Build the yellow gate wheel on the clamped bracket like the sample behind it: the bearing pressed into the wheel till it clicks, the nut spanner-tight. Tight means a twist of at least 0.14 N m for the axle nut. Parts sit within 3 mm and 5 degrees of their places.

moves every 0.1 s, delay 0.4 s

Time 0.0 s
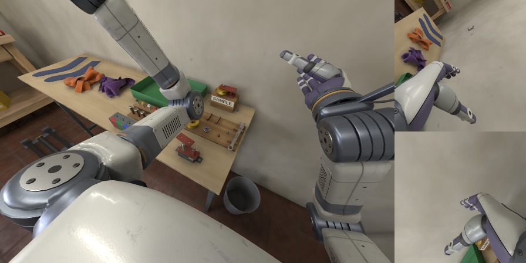C550 R564535335458484590585527544096t515488623i521606624m504606625r487607622l472604602e594609261 L452503383532491594590471467096t515512623i521394624m504394625r487393622l472396602e494575339 E530551

hold
B500505500
B500517500
B500534500
B500548500
B499556500
B499556501
B500550501
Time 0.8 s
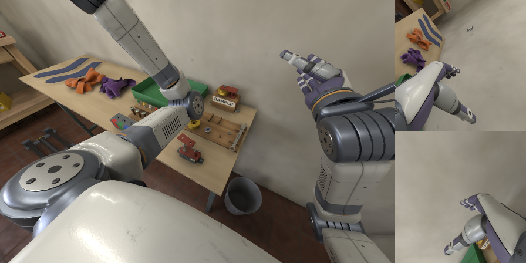C550 R564535335458484590585527544096t515488623i521606624m504606625r487607622l472604602e594609261 L451502383532491594590471467096t515512623i521394624m504394625r487393622l472396602e494575339 E530551

B500538500
B500521499
hold
B500500500
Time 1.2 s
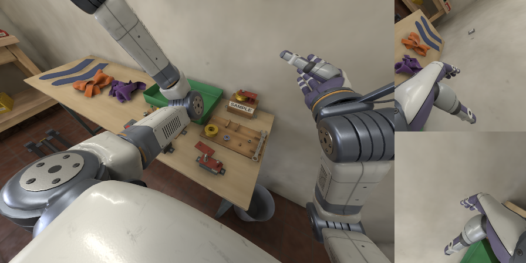C550 R564535335458484590586527544096t515488623i521606624m504606625r487607622l472604602e597609259 L452503383532491594590471467096t515512623i521394624m504394625r487393622l472396602e497575337 E530551

B500500500
B500502500
B500504501
B500506501
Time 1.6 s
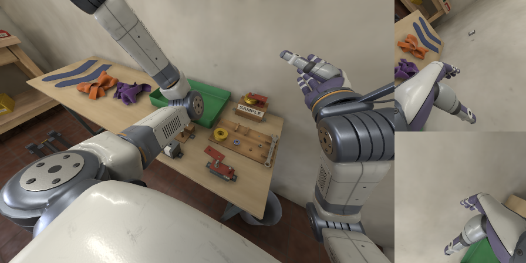C550 R564535335459484590586527544096t515488623i521606624m504606625r487607622l472604602e594609261 L452503383532491594590471467096t515512623i521394624m504394625r487393622l472396602e495575339 E530551

B500507500
B500507500
B500507500
B500508500
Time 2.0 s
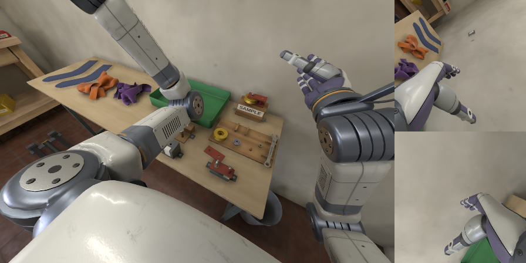C550 R564535335458484590585527544096t515488623i521606624m504606625r487607622l472604602e595609260 L452503383532491594590471467096t515512623i521394624m504394625r487393622l472396602e495575339 E530551

B500509500
B500509500
B500510500
B500510500
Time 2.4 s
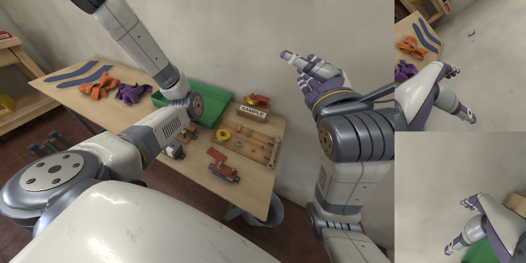C550 R564535335458484590585527544096t515488623i521606624m504606625r487607622l472604602e595609260 L452503383532491594590471467096t515512623i521394624m504394625r487393622l472396602e495575339 E530551

B500511500
B500511500
B500511500
B500511500
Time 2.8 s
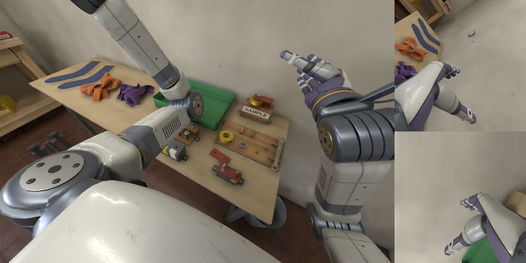C550 R564535335458484590585527544096t515488623i521606624m504606625r487607622l472604602e595609260 L452503383532491594590471467096t515512623i521394624m504394625r487393622l472396602e495575339 E530551

B500511500
B500511500
B499511500
B499511500
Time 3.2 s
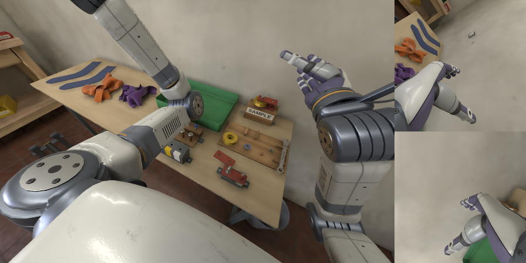C550 R564535335458484590585527544096t515488623i521606624m504606625r487607622l472604602e595609260 L452503383532491594590471467096t515512623i521394624m504394625r487393622l472396602e495575339 E530551

B500511500
B501511500
B500510500
B500509500
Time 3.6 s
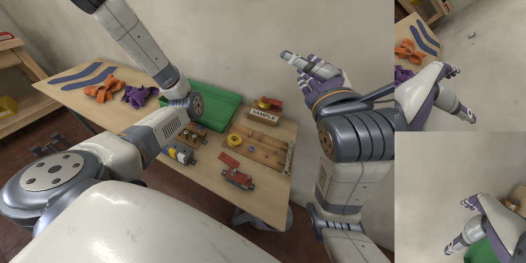C550 R564535335458484590585527544096t515488623i521606624m504606625r487607622l472604602e595609260 L452503383532491594590471467096t515512623i521394624m504394625r487393622l472396602e495575339 E530551

B500508500
B500508500
B500507500
B500506500
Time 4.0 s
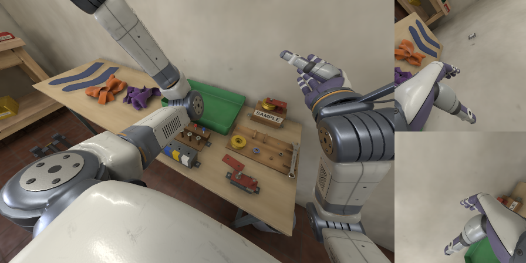C550 R564535335458485590585527544096t515488623i521606624m504606625r487607622l472604602e595609260 L452503383532491594590471467096t515512623i521394624m504394625r487393622l472396602e495575338 E530551

B500506500
B500505500
B500504500
hold
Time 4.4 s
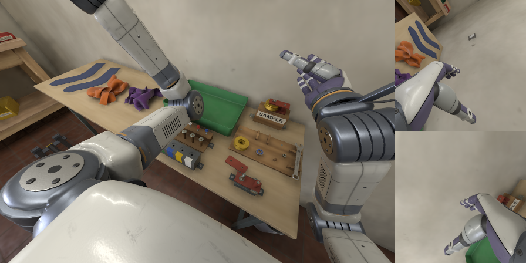C550 R564535335458484590586527544096t515488623i521606624m504606625r487607622l472604602e594609260 L452503383532491594590471467096t515512623i521394624m504394625r487393622l472396602e495575339 E530551

B500502500
hold
hold
hold
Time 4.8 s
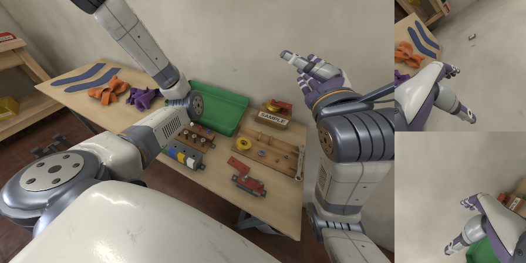C550 R564535335458484590586527544096t515488623i521606624m504606625r487607622l472604602e594609260 L452503383532491594590471467096t515512623i521394624m504394625r487393622l472396602e495575339 E530551

hold
hold
hold
hold
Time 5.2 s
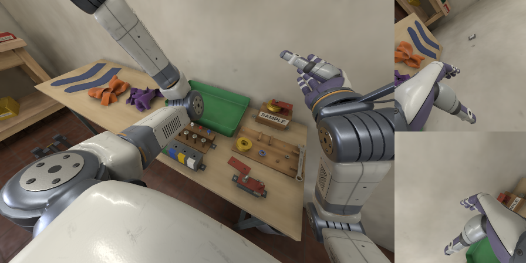C550 R564535335458484590586527544096t515488623i521606624m504606625r487607622l472604602e594609261 L452503383532491594590471467096t515512623i521394624m504394625r487393622l472396602e495575339 E530551

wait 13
R500497500e500497500 L500497500e500497500
R500490500e500490500 L500490500e500490500
R500482500e500482500 L500482500e500482500
R500475500e500476502 L500476499e500476501
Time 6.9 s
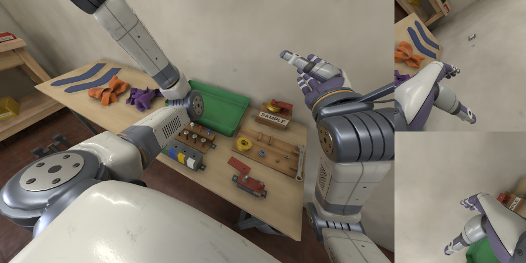C550 R564535335458484590585527544096t515488623i521606624m504606625r487607622l472604602e594609261 L452503383532491594590471467096t515512623i521394624m504394625r487393622l472396602e494575339 E530551

R500472500e500474504 L500472499e500472501
R500473500e499474504 L500473500e500472501
R500477500e500477501 L500476501e500476501
R500479500e500478500 L500478501e500478500
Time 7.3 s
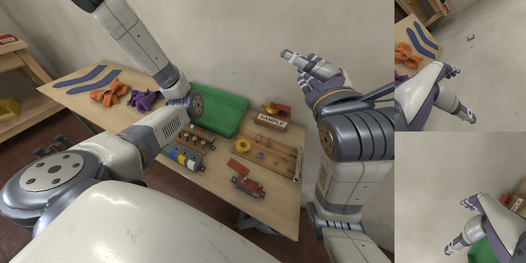C550 R564535335458484590585527544096t515488623i521606624m504606625r487607622l472604602e594610261 L452502383532491594590471467096t515512623i521394624m504394625r487393622l472396602e494576339 E530551

R500479500e500479499 L500479500e500479500
R500478500e500478499 L500478500e500478500
R500477500e500477500 L500478500e500478500
R500478500e500478499 L500478500e500478500
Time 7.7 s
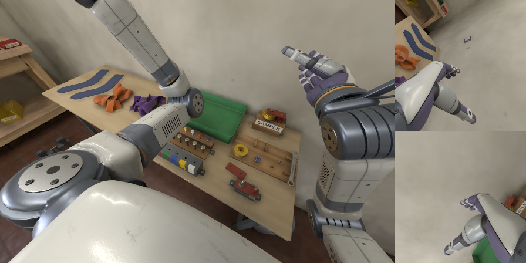C550 R564533335458484590585527544096t515488623i521606624m504606625r487607622l472604602e594609262 L452501383532491594590471467096t515512623i521394624m504394625r487393622l472396602e494574339 E530551

R500479500e500479498 L500479500e500479499
R500484500e500482494 L500484500e500484498
R500491500e501489495 L500491500
Re500496497
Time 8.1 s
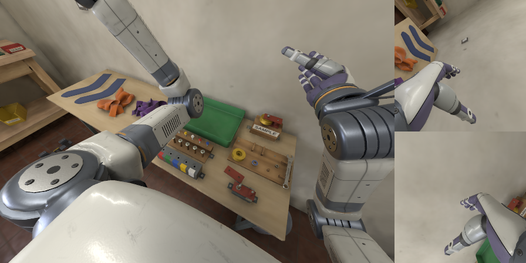C550 R564533335458484590585527544096t515488623i521606624m504606625r487607622l472604602e594609262 L452501383532491594590471467096t515512623i521394624m504394625r487393622l472396602e494574339 E530551

hold
hold
hold
R500499499
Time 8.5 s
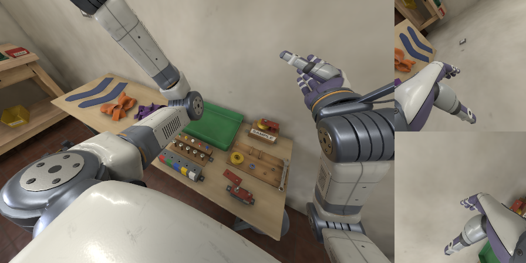C550 R564535335458484590586527544096t515488623i521606624m504606625r487607622l472604602e594610261 L452503383532491594590471467096t515512623i521394624m504394625r487393622l472396602e494575339 E530551

B500501500
B500505500
B500513500
B500524500
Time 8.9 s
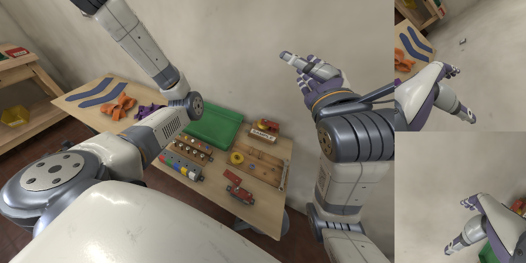C550 R564535335458484590585527544096t515488623i521606624m504606625r487607622l472604602e594610260 L452503383532491594590471467096t515512623i521394624m504394625r487393622l472396602e494575339 E530551

B500534500
B499542500
B499550500
B500557500
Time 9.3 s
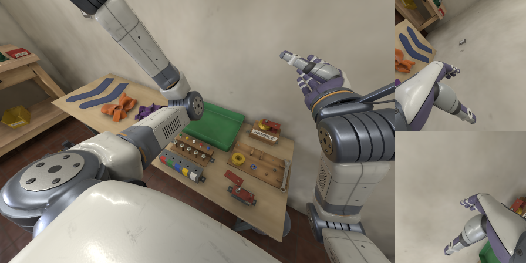C550 R564535335458484590585527544096t515488623i521606624m504606625r487607622l472604602e594610260 L452503383532491594590471467096t515512623i521394624m504394625r487393622l472396602e494575339 E530551

B500562499
B500567499
B500571500
B499573500
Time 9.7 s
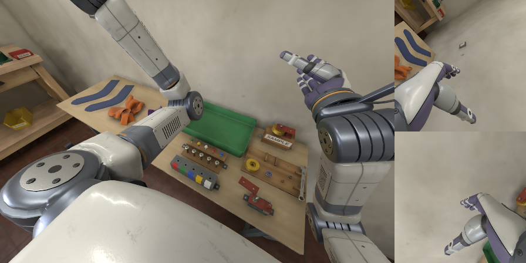C550 R564535335458484590585527544096t515488623i521606624m504606625r487607622l472604602e596610259 L452503383532491594590471467096t515512623i521394624m504394625r487393622l472396602e497575338 E530551

B499574500
B500573500
B500570500
B499568499
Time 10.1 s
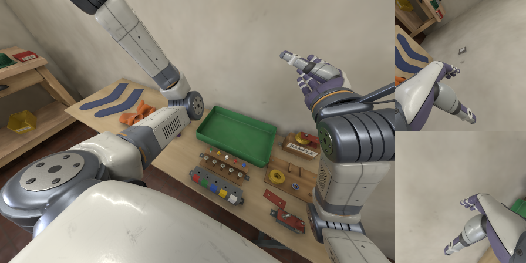C550 R564535335458484590585527544096t515488623i521606624m504606625r487607622l472604602e597610258 L452503383532491594590471467096t515512623i521394624m504394625r487393622l472396602e498575337 E530551

B499563499
B500558500
B500551500
B500544500
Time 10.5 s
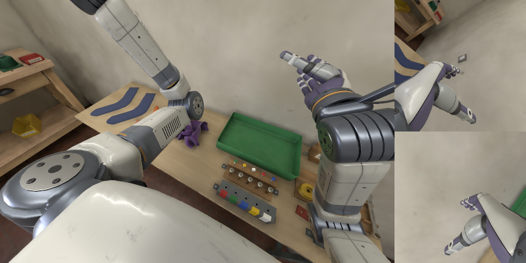C550 R564535335459484590586527544096t515488623i521606624m504606625r487607622l472604602e597610259 L452503383532491594590471467096t515512623i521394624m504394625r487393622l472396602e497575337 E530551

B500534500
B499525500
B499516500
B500507500
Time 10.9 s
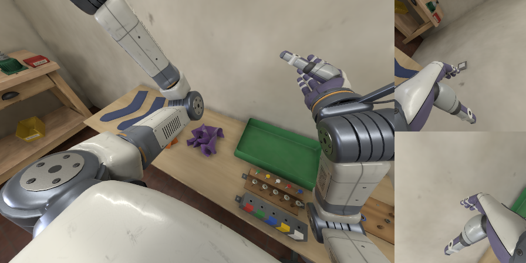C550 R564535335459485590586527544096t515488623i521606624m504606625r487607622l472604602e597610259 L452503383532491594590471467096t515512623i521394624m504394625r487393622l472396602e497575337 E530551

hold
hold
hold
hold
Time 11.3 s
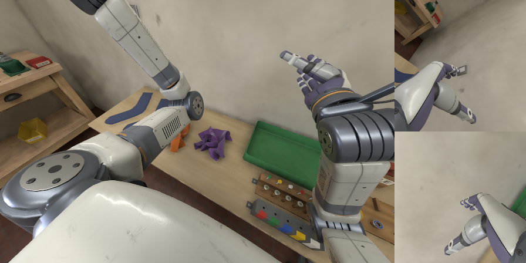C550 R564535335459484590586527544096t515488623i521606624m504606625r487607622l472604602e595610260 L452503383532491594590471467096t515512623i521394624m504394625r487393622l472396602e495575339 E530551

hold
hold
hold
hold
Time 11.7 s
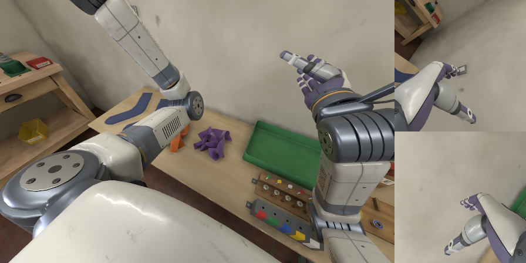C550 R564535335459484590585527544096t515488623i521606624m504606625r487607622l472604602e594610261 L452503383532491594590471467096t515512623i521394624m504394625r487393622l472396602e494575339 E530551

hold
hold
E493500
E474500
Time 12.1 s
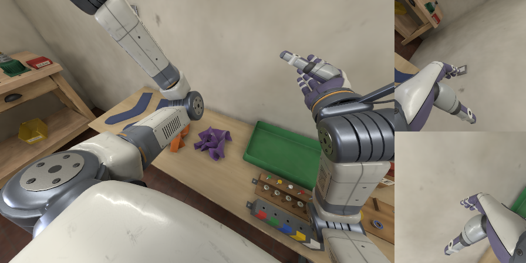C550 R564535335458484590585527544096t515488623i521606624m504606625r487607622l472604602e594610260 L452503383532491594590471467096t515512623i521394624m504394625r487393622l472396602e494575339 E530551

E444500
E411500
E381500
E357500
E344500
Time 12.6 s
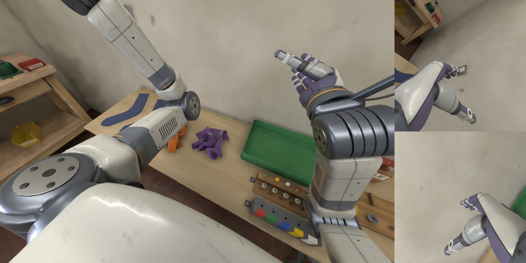C550 R558535338454484587583527549096t515488623i521606624m504606625r487607622l472604602e593610265 L444503380527491596591471471096t515512623i521394624m504394625r487393622l472396602e489575338 E527551

E341500
E348500
E367500
E394500
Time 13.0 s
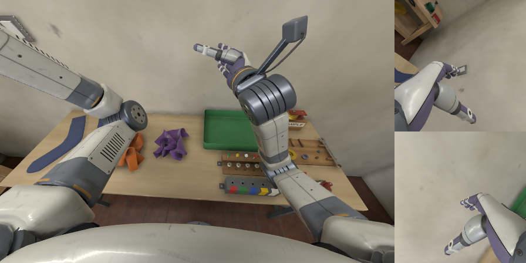C550 R503535351418484556551527582096t515488623i521606624m504606625r487607622l472604602e567610303 L382503335479491597594471518096t515512623i521394624m504394625r487393622l472396602e441575319 E499551

E428500
hold
hold
hold
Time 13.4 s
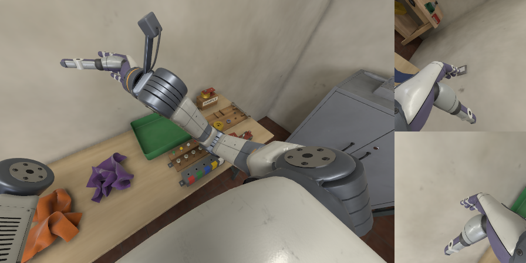C550 R434535328401484498494527596096t515488623i521606624m504606625r487607622l472604602e515610326 L345503245426491567566471569096t515512623i521394624m504394625r487393622l472396602e403575266 E464551

hold
hold
hold
hold
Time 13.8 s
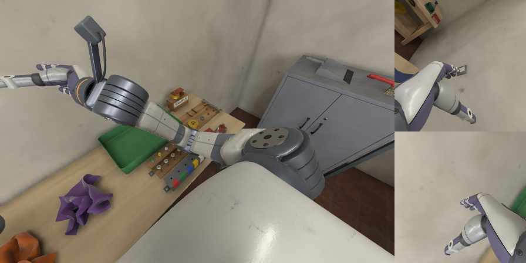C550 R418535314403484479476527593096t515488623i521606624m504606625r487607622l472604602e497610327 L346503215415491552552471580096t515512623i521394624m504394625r487393622l472396602e398575247 E453551

hold
Ri501500500r500492501l500499501
Ri502500500m501500500r500462496l502480507
Rm502500500r502438471l505448498
Ri502500500m502500500r503449450l507439471
Rr503477452l505461452
Rl502488465
Rr500500492l500501484
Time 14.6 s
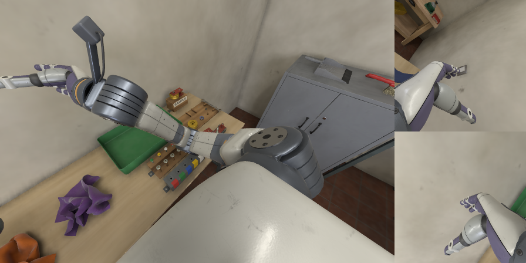C550 R417535313403484479476527593096t515488623i522605624m504606625r487591623l472598605e497610327 L346503215415491552552471580096t515512623i521394624m504394625r487393622l472396602e398575247 E453551

Rr500500498
Rl500501497
R500501500502500499500
R499503499506499497500
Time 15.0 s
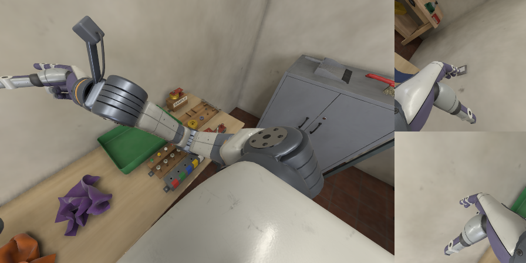C550 R417535313403484479476527593096t515488623i524605624m506606625r490540568l479538565e497610327 L346503215415491552552471580096t515512623i521394624m504394625r487393622l472396602e398575247 E453551

R499505498510499495500
R498508498513499494500e511492516
R498511498517499492500e515490521
R499515500521498489500e519487525
